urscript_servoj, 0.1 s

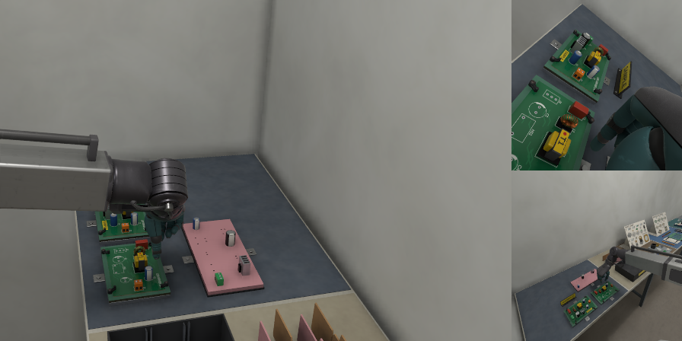R joints -4 80 192 37 -76 -87, 708 155 76, 0 -1 -100, 12 99 -1, 9, tips 15 27 122, 15 67 122, 6 36 87, -9 32 78, -19 32 71. Torso joints 693. Base. Camera 564 -831 758, 29 84 -45, 95 -29 8
servoj([-0.0672, 1.3980, 0.192, 0.6469, -1.3201, -1.5200])
rq_move(230)
set_thumb([0.015, 0.027, 0.122])
set_index([0.015, 0.067, 0.122])
set_middle([0.006, 0.036, 0.087])
set_ring([-0.009, 0.032, 0.078])
set_little([-0.019, 0.032, 0.071])
set_torso([0.693])
set_base([0.000, 0.000, 0.0000])

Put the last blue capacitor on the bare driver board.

servoj([-0.1366, 1.4071, 0.228, 0.6334, -1.2347, -1.3852])
rq_move(229)
set_index([0.015, 0.067, 0.123])
set_middle([0.006, 0.036, 0.086])
set_little([-0.018, 0.032, 0.071])
